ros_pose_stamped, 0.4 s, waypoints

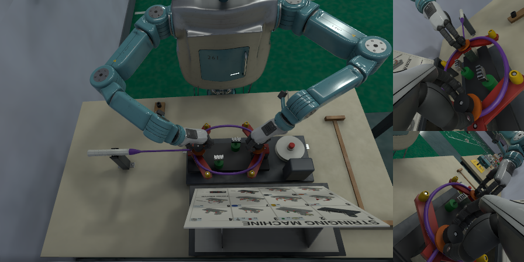R 508 -112 181, 0 0 -100, -12 99 0, 35, tips 15 21 124, 24 72 125, 6 72 125. L 508 105 181, 0 1 -100, -40 92 0, 36, tips 15 -21 124, 24 -72 125, 6 -72 126. Base. Camera 868 -49 972, -47 -8 -88, 0 100 -9
right_pose: {position: {x: 0.5076, y: -0.1119, z: 0.1808}, orientation: {x: -0.061, y: 0.998, z: 0.000, w: 0.001}}
right_gripper: {position: 0.0354}
right_thumb: {thumb_x: 0.0151, thumb_y: 0.0215, thumb_z: 0.1242}
right_index: {index_x: 0.0239, index_y: 0.0717, index_z: 0.1252}
right_middle: {middle_x: 0.0063, middle_y: 0.0721, middle_z: 0.1251}
left_pose: {position: {x: 0.5079, y: 0.1051, z: 0.1806}, orientation: {x: -0.202, y: 0.979, z: 0.002, w: 0.002}}
left_gripper: {position: 0.0361}
left_thumb: {thumb_x: 0.0152, thumb_y: -0.0214, thumb_z: 0.1243}
left_index: {index_x: 0.0236, index_y: -0.0724, index_z: 0.1252}
left_middle: {middle_x: 0.0062, middle_y: -0.0725, middle_z: 0.1256}
base: {forward: 0.0000, left: 0.0000, turn_left: 0.000}

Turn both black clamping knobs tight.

right_pose: {position: {x: 0.5074, y: -0.1110, z: 0.1805}, orientation: {x: -0.424, y: 0.906, z: -0.003, w: 0.000}}
right_gripper: {position: 0.0350}
right_thumb: {thumb_x: 0.0148, thumb_y: 0.0213, thumb_z: 0.1242}
right_index: {index_x: 0.0239, index_y: 0.0718, index_z: 0.1252}
right_middle: {middle_x: 0.0066, middle_y: 0.0722, middle_z: 0.1251}
left_pose: {position: {x: 0.5070, y: 0.1045, z: 0.1806}, orientation: {x: -0.547, y: 0.837, z: 0.002, w: 0.000}}
left_thumb: {thumb_x: 0.0148, thumb_y: -0.0214, thumb_z: 0.1243}
left_index: {index_x: 0.0236, index_y: -0.0727, index_z: 0.1253}
left_middle: {middle_x: 0.0062, middle_y: -0.0726, middle_z: 0.1256}
base: {forward: 0.0000, left: -0.0001, turn_left: 0.000}
